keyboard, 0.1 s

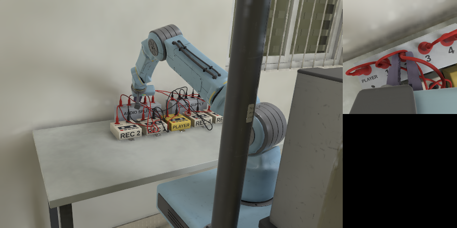R -150 407 1337, -18 76 62, 95 -3 31, 10. Base. Camera 519, 2 33 94, 100 -5 0

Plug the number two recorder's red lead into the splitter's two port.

> x10
